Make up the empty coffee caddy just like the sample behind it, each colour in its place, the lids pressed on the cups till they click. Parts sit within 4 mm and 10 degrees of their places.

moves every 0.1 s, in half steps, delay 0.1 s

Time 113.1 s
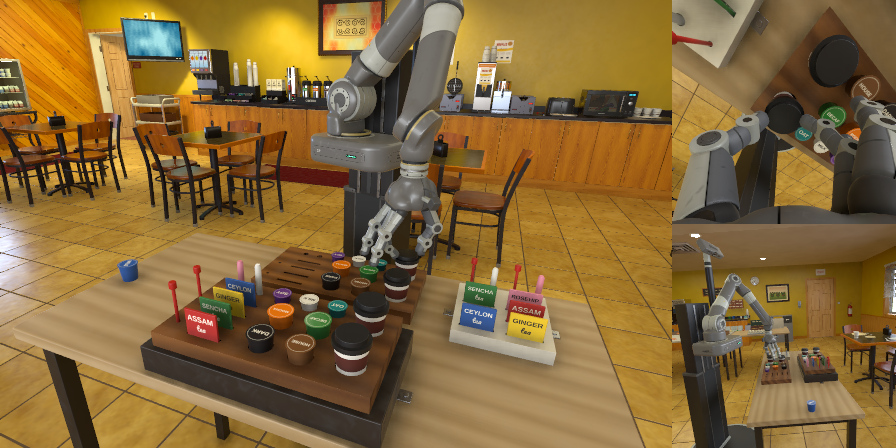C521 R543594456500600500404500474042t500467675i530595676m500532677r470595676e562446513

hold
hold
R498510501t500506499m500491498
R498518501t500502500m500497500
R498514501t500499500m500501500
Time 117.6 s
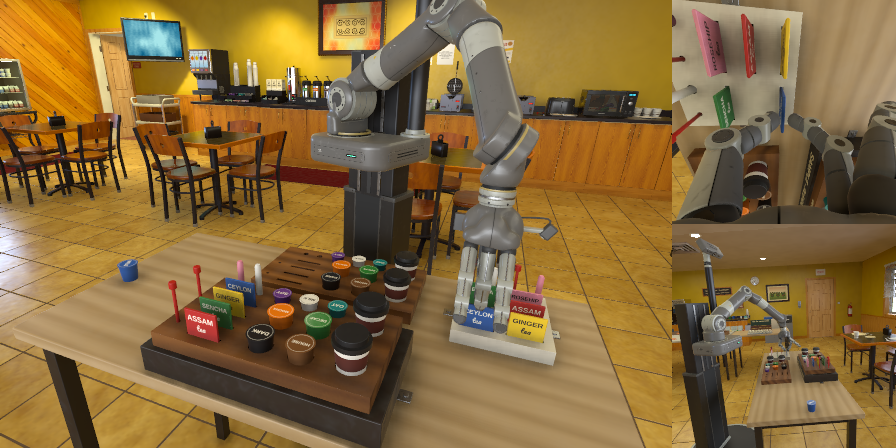C521 R569597407497599490463490408008t500483676i530620661m500515678r470624658e567469492

R500510500t500505500m500495500
R500502500t500501500m500499500
Rt500502498i500504496m500494497r500498501
Rt500505497i500501499m500490495r500493506
Rt500507496i500497503m500488494r500493506
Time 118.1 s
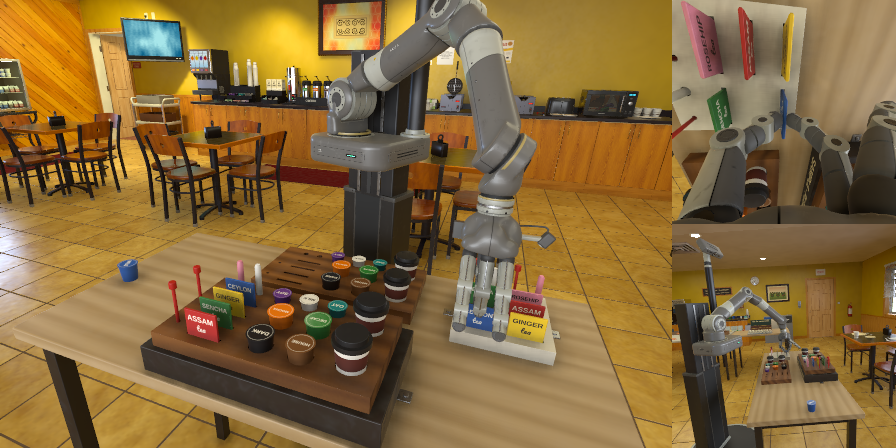C521 R569600407497599490463490408002t500486676i530619662m500512679r470624658e567470491

R498500501t500507497i500494504m500489495r500492506
Ri500494504r500492506
Ri500494504r500492506
R500494500i500492505r500492505
R500482500i500492505r500492505
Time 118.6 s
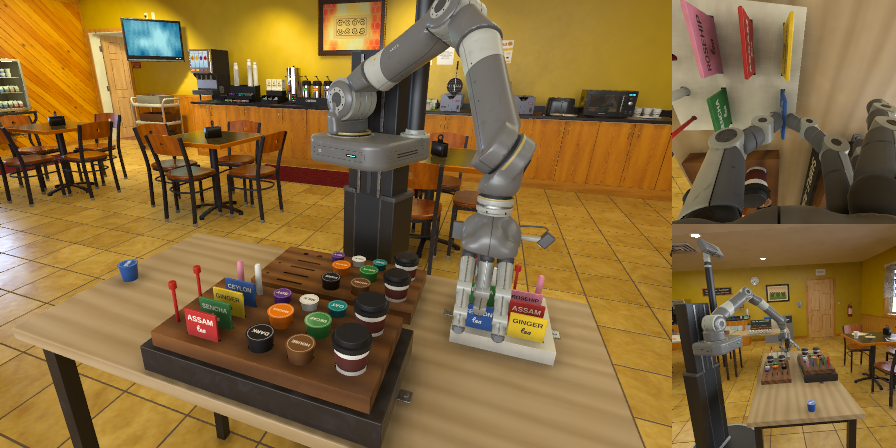C521 R569600407497599490463490408000t500487675i530611668m500510677r470612667e567470491

R500460500i500493504r500492505
R498438501i500494503r500492505
R490424507i500495502r500492504
R478418518i500495502r500496502
R458428534i500495502r500497501
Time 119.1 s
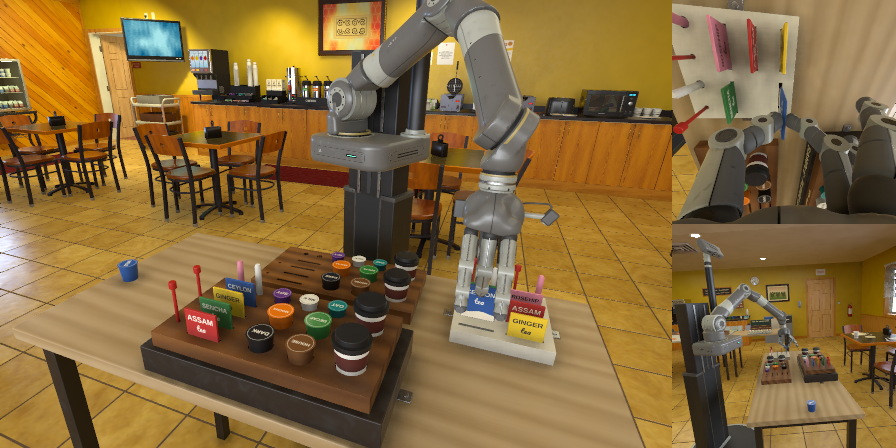C521 R568588407497599490463490408000t500487675i530600674m500510677r470600674e565463495

R436448552i500496502r500497501e472438544
R419470566
R408488574
R400498580
R398500581
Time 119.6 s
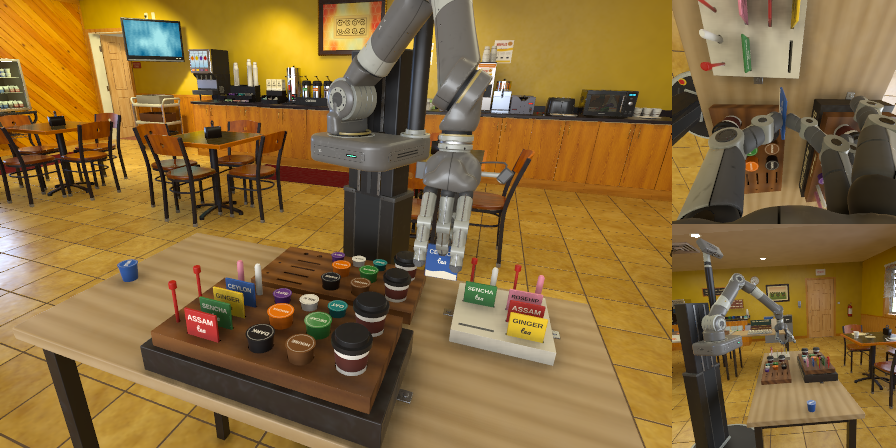C521 R550576422497599490463489408000t500487675i530595676m500510677r470595676e555446507

R401500581
R402500580e452462533
R400500580
R400500580
R398500581
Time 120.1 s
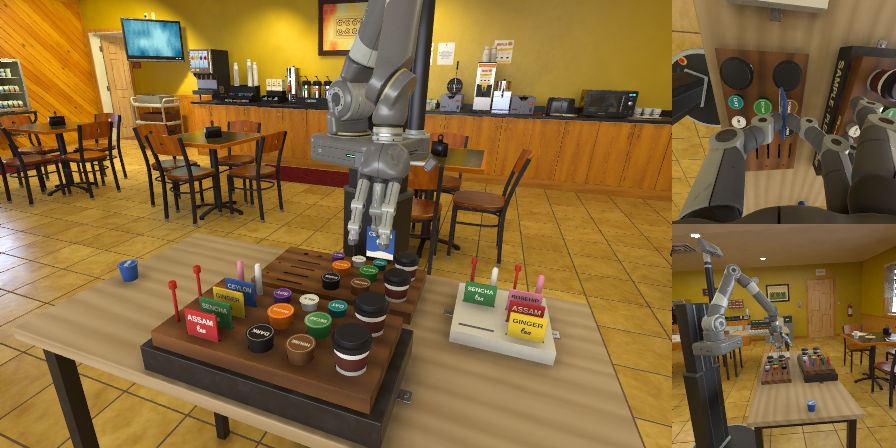C521 R522576444497599490463489408000t500487675i530595676m500510677r470595676e539433516

R400502580
R404510579
R408526574e458494500
R420542563e468506476
R439552550e470514457
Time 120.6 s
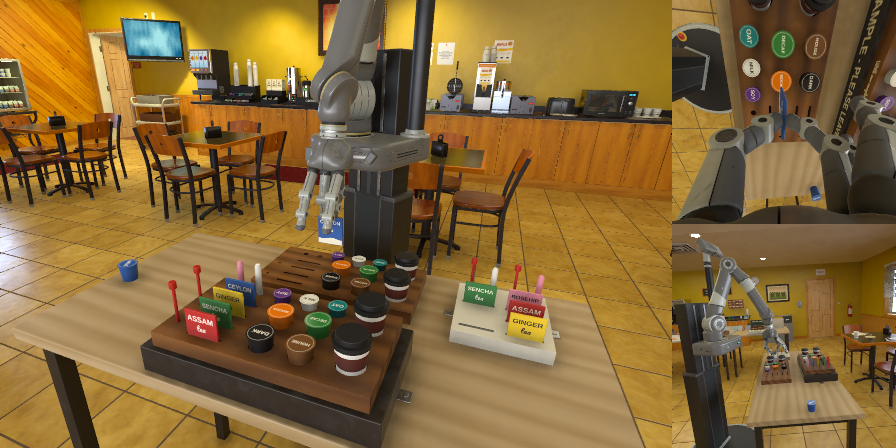C521 R493580468497599490463490408000t500487675i530595676m500510677r470595676e521428520

R455554536e470520450
R470548523
R485538513
R493524505
R498514501
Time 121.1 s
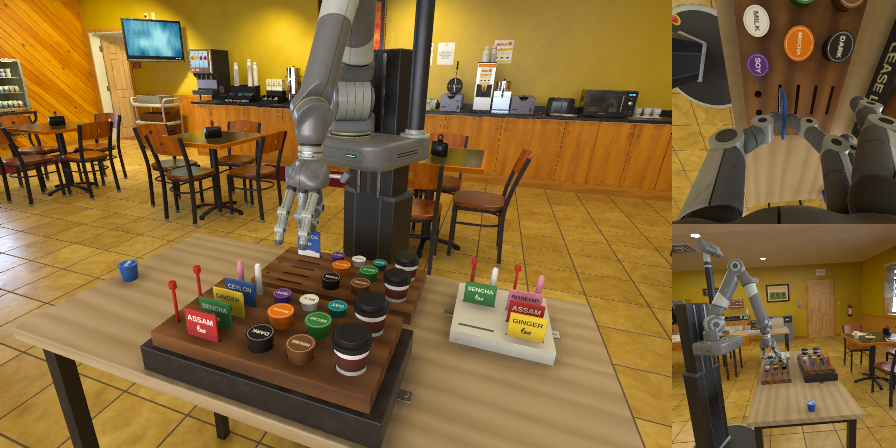C521 R484591475497600490463490408000t500487675i530595676m500510677r470595676e514432511

hold
hold
R499504498499500498500
R499508498
R497514500499500498500
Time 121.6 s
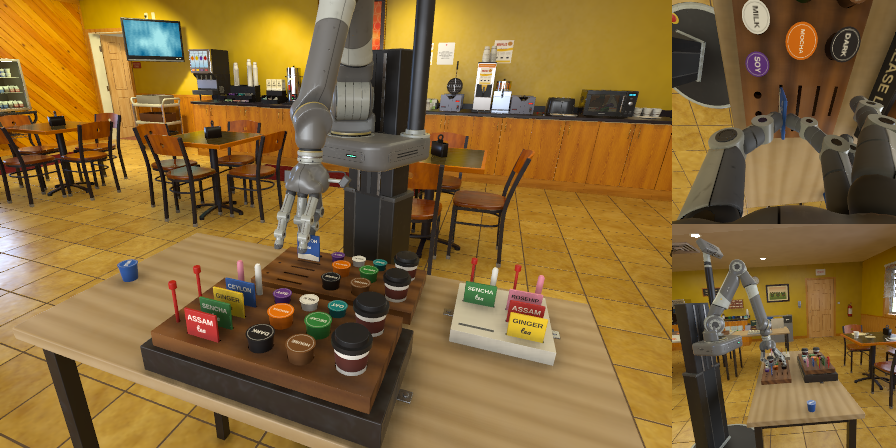C521 R484594475497599490463490408000t500487675i530595676m500510677r470595676e510433508

R500518500
hold
R500502500
hold
hold
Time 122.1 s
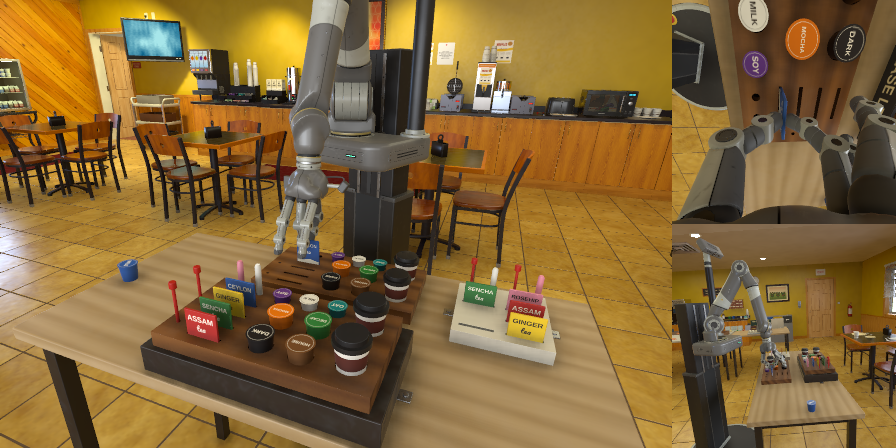C521 R484597475498599490463490408000t500487675i530595676m500510677r470595676e507434507

R498514501500500497500t500505498m500492497
R498526501t500502499m500497499
R497520500t500499500m500501500
R499508498t500498500m500502500
Rt500497500m500503500
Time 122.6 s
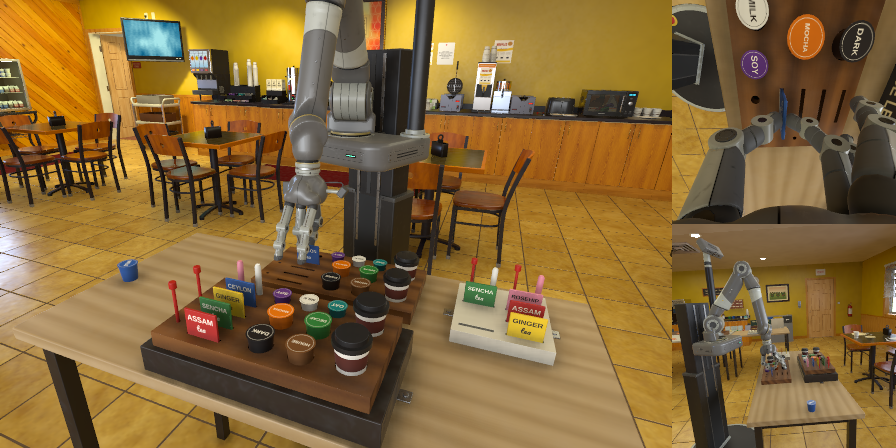C521 R484600475499600490463490408002t500486675i530595676m500511678r470595676e502437504

Rt500496500m500503500
Rt500497500i500502499m500503500r500502499
Ri500516492r500515492
R501498502t500497500i500519489m500503500r500520489
R500490500i500516490m500503500r500520488
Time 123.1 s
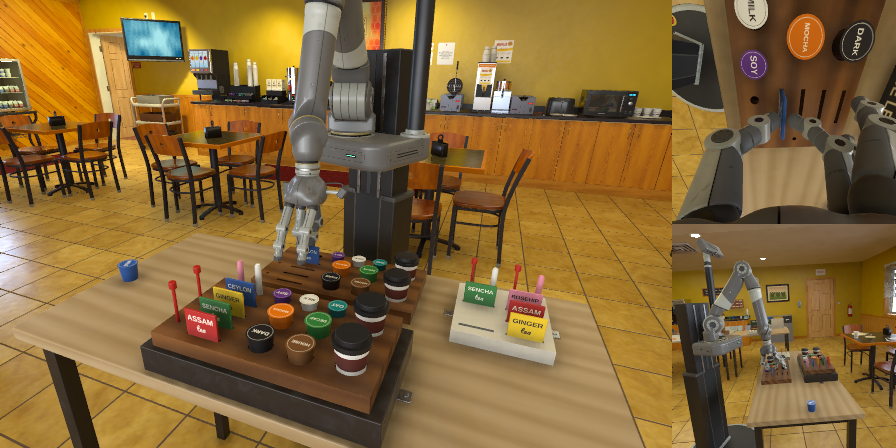C521 R484601475499599490463490408010t500482675i530599675m500515678r470599674e501437504

R500476500i500512491r500515489
R501458502i500512491r500509492
R504446499i500509492r500506495
R511454492r500504497
R523472481
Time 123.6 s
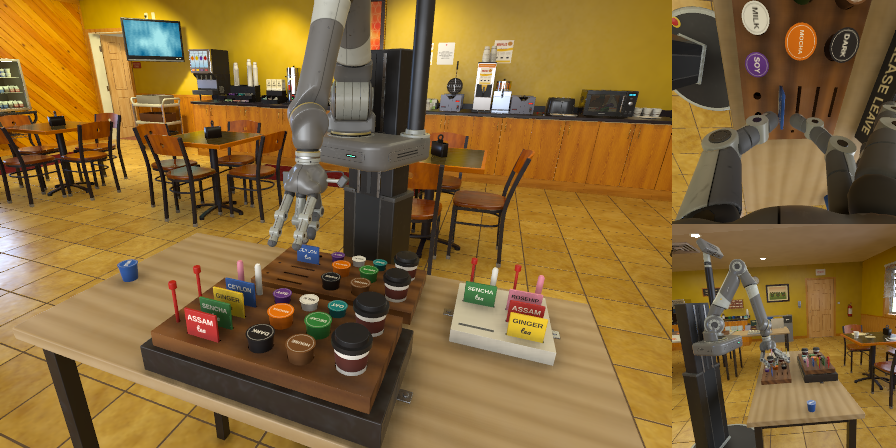C521 R484592475499599490463490408015t500480675i530623659m500518678r470622659e510432511

R544488465
R566496451i500503497
R582500440501502502500i500506495e575516482
R594500432e582522482
R599500429i500505496e579524487
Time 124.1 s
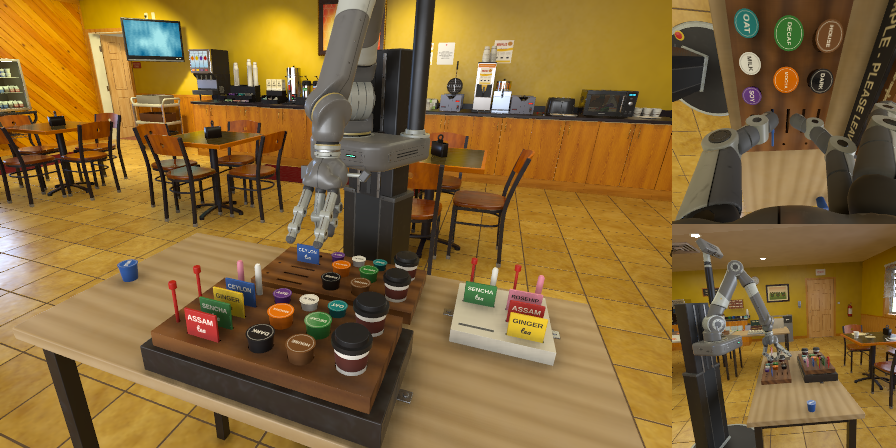C521 R498588465499600490462491408015t500480675i530619662m500518678r470624657e525433511

R599500429i500503497e575526489
R597500430
R599500429
R599500429500500500500
R597500430
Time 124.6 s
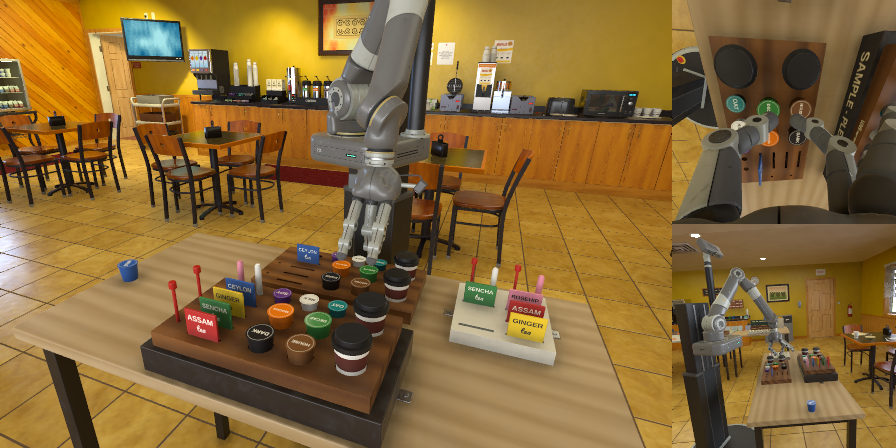C521 R525588445498600491462491408015t500480675i530624657m500518678r470624657e546440507

R597500430
R599500429e560548488
R599504429
R599510429498500501500
R596514428
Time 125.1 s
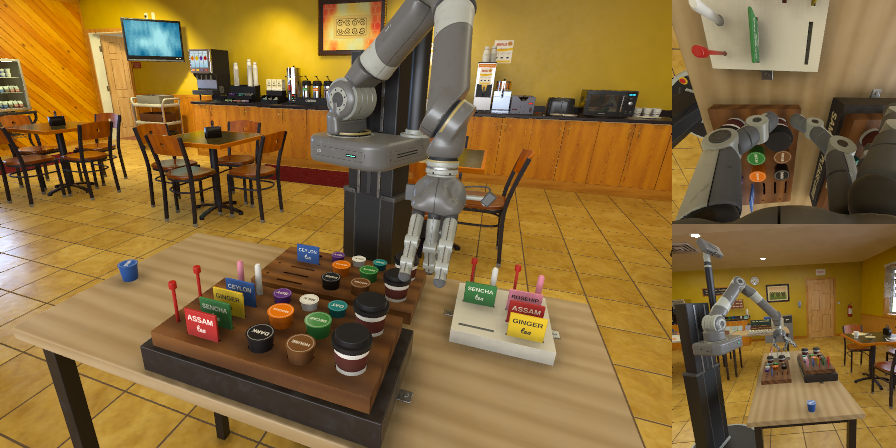C521 R553589425497600492462491408015t500480675i530625657m500518678r470624657e563453504

R596518431
R594516432
R589514435e531570474
R574512446
R558510457
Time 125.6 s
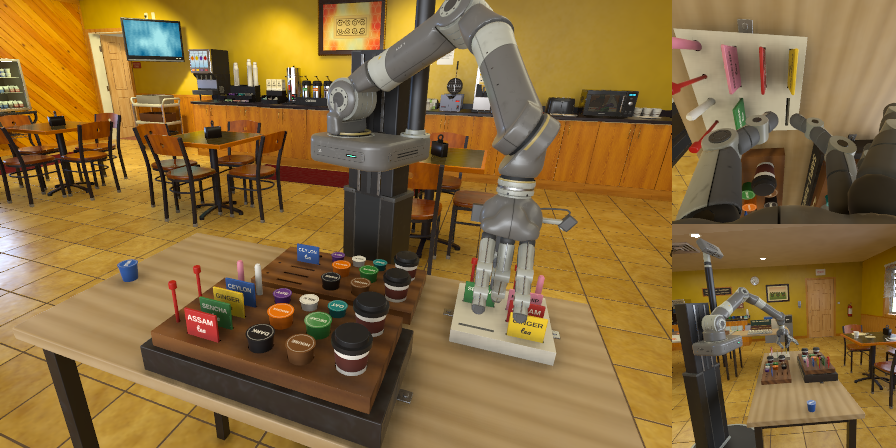C521 R578593406496600492462491408015t500480675i530625657m500518678r470624657e574473496

R537504469
R522502482
R510500493499502498500
hold
hold
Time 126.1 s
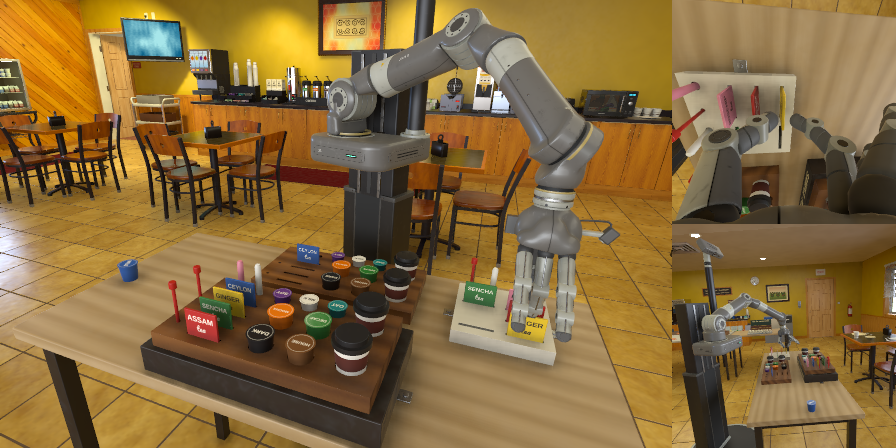C521 R589595399497600491461491408015t500480675i530625657m500518678r470624657e576482492

hold
hold
R497514500500498500500t500504500m500495500
R497528500498496501500
R497530500t500504501m500495500
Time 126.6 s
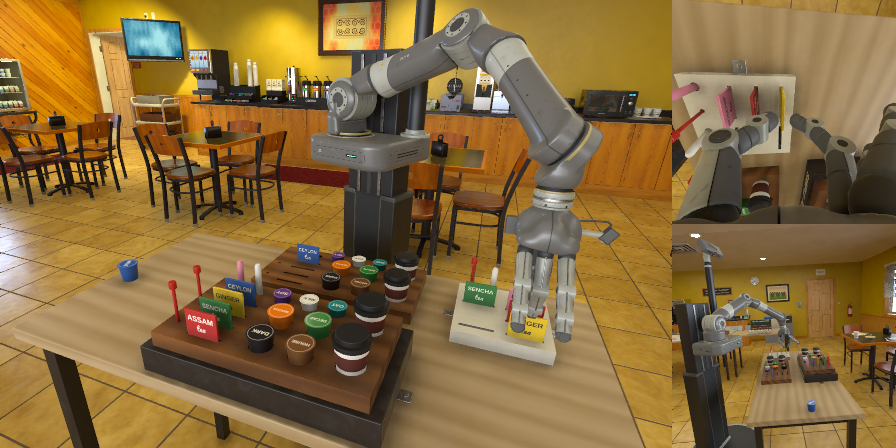C521 R588596399497600491462490408014t500481675i530625657m500518678r470624657e576482492

R500522500t500504501m500495500
Rt500504500m500495500
Rt500505500m500495500
R501500502t500501499m500498499
Rt500504498i500498502m500494497r500498501
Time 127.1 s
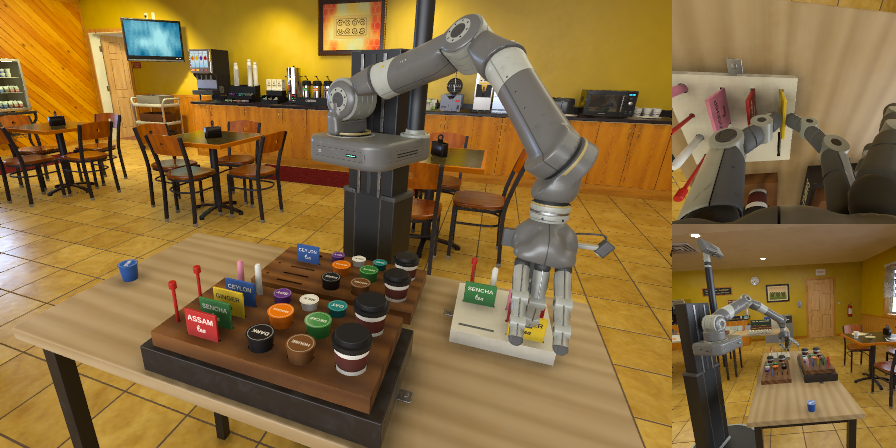C521 R588600398496599490463490408002t500486676i530625657m500511679r470624657e576484491

Rt500506497i500493506m500490495r500495505
Rt500508497i500493506m500489495r500493506
R498498501i500492506r500492506
R498492501i500492506r500492506
R500482500i500492506m500489495r500492506
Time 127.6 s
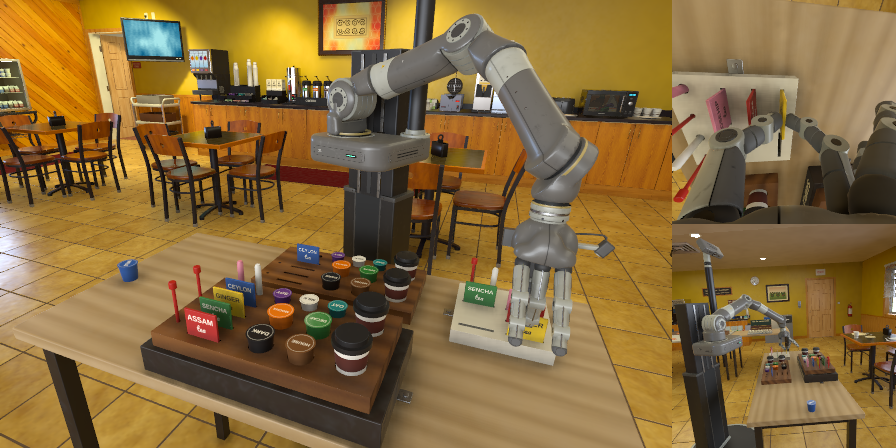C521 R588601399496599490463490408000t500487676i530618663m500510678r470617663e576484491

R500468500i500492505r500492505
R498454501i500492505r500492505
R495440503i500492505r500492505
R489432505i500492505r500492505e495462518
R471434518i500492504r500493504
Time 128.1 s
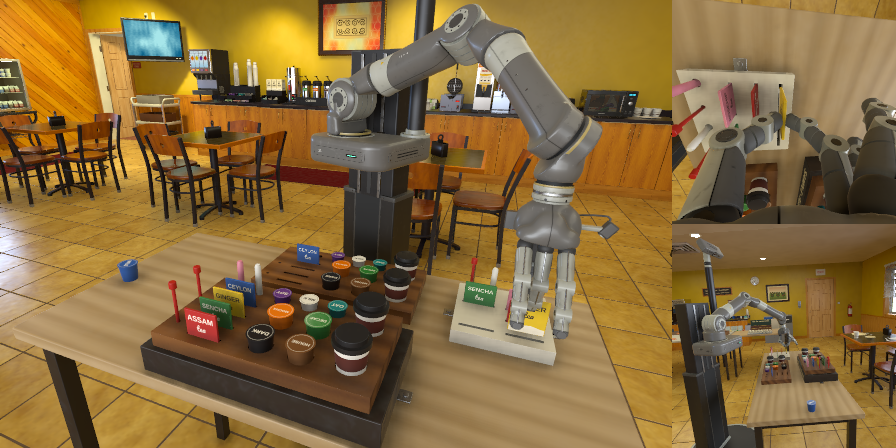C521 R588589399497599490463489408000t500487676i530604672m500510678r470604672e575476495

R450442533
R426454547
R406468558i500496501r500498500
R397484565e465434534
R392494568i500498501r500498501e463442531
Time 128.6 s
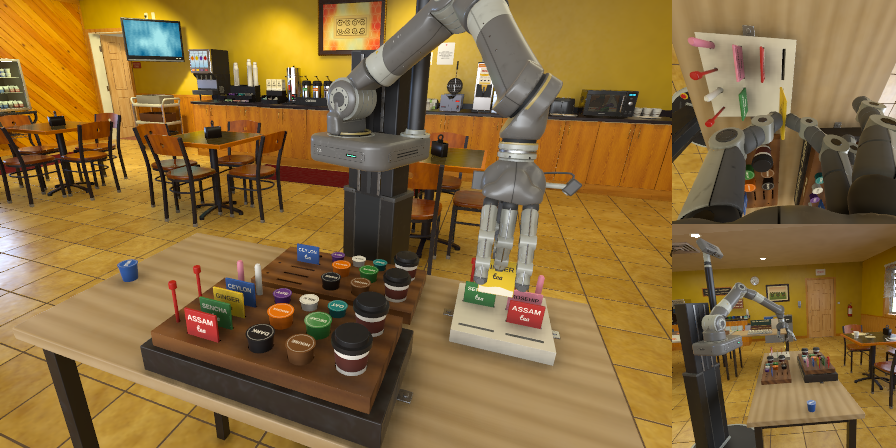C521 R572576409497599489463489408000t500487676i530597675m500510678r470598675e569460502

R392500568r500498501
R392500568
R392500568
R392500568
R392500568e451464517
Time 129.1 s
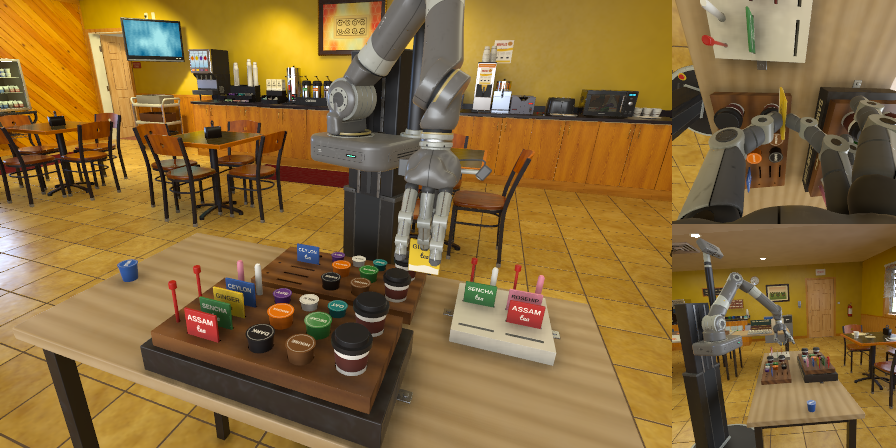C521 R542576428497599489463489408000t500487676i530595676m500510678r470595676e556444510

R392500568
R393500567
R392500566
R390500567
R393504567
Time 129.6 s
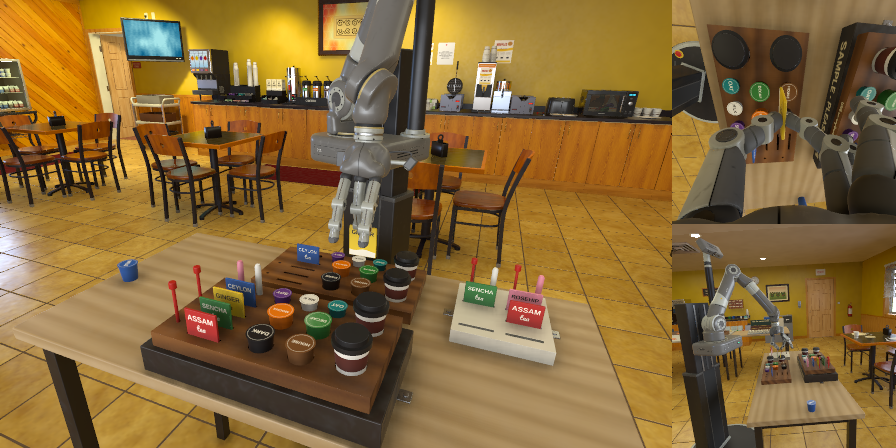C521 R513576446497599490463489408000t500487676i530595676m500510678r470595676e539434515

R398518564e451492496
R405536559
R422550549
R441556538
R461550525501500502500
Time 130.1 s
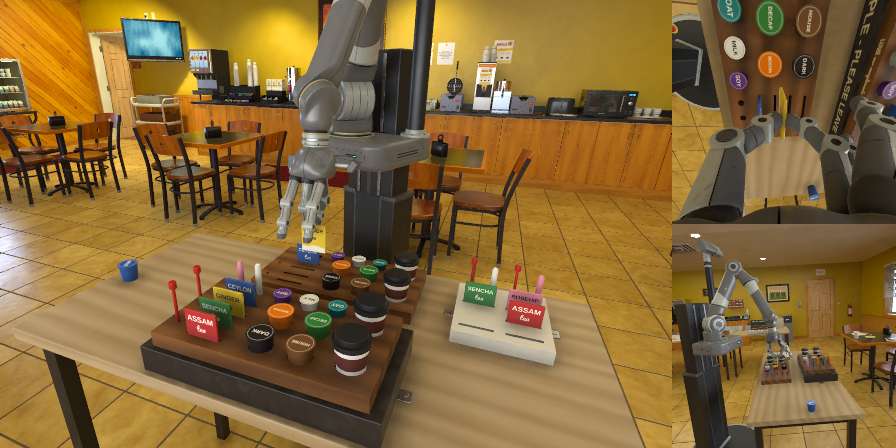C521 R486583463497599490463490408000t500487676i530595676m500510678r470595676e523432512

R480542514
R493528505
R497516502
R500506500
R500502500
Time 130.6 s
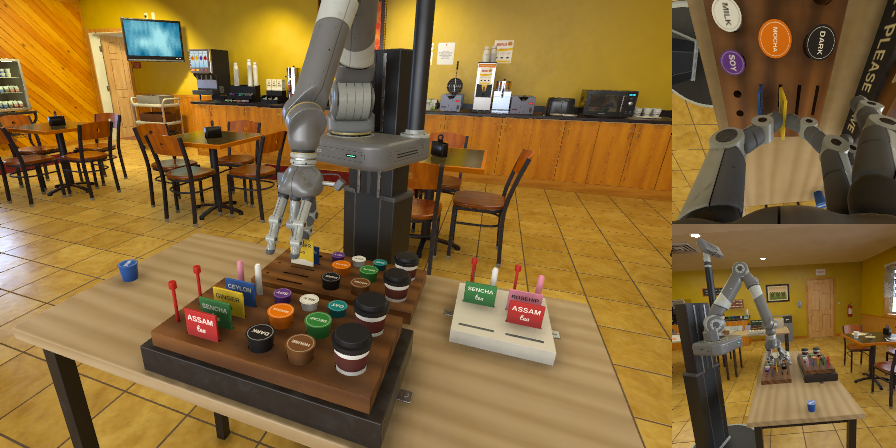C521 R481593467496599491463490408000t500487676i530595676m500510678r470595676e515436504

hold
hold
R500504500499500498500
R498510501499500496500
R498516501499500496500
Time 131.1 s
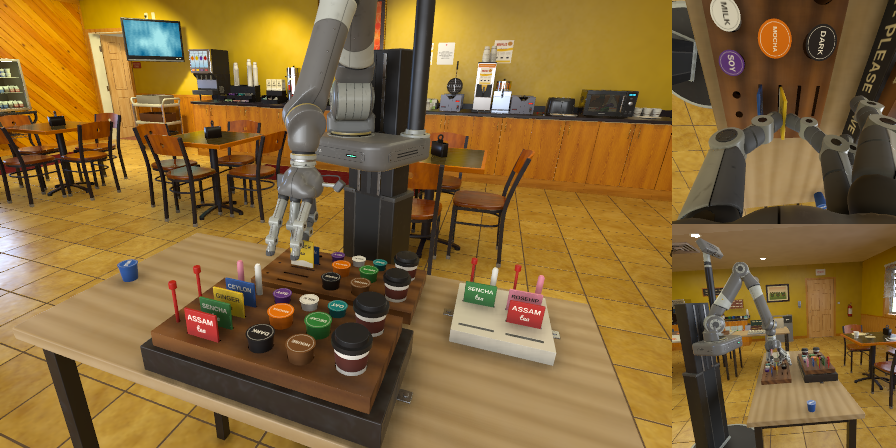C521 R481594467497599490463490408000t500487676i530595676m500510678r470595676e514436504

R498518501
hold
R500502500
hold
hold
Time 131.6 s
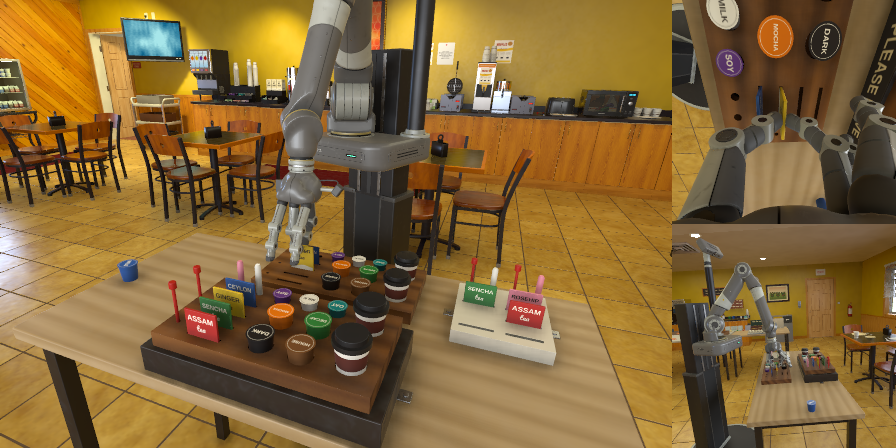C521 R480597467499599490463490408000t500487676i530595676m500510678r470595676e510437502

R500514497t500505498m500492497
R500524497t500502499m500497499
R498520497t500499500m500501500
Rt500498500m500502500
Rt500497500m500503500
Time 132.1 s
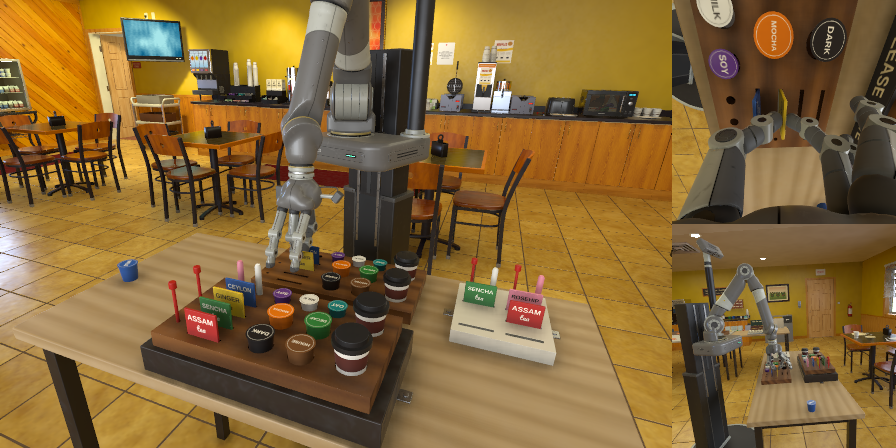C521 R480601466499599490463490408003t500485676i530595676m500512678r470595676e507440499

Rt500496500m500503500
R498500501i500502499m500503500r500502499
Ri500515492m500503500r500515492
Ri500520489r500517491
R500496500t500498500i500520488m500503500r500516490
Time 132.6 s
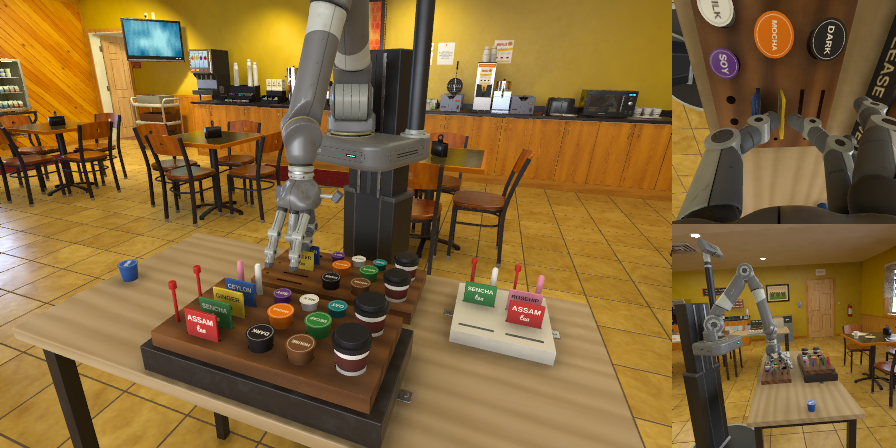C521 R480600466499599490463490408011t500482676i530603672m500516678r470603672e507440499

R500484500t500498500i500515489r500515489
R501468502i500510492r500513490
R501452502i500507494
R508450497r500504496
R522462490501500502500e550486526
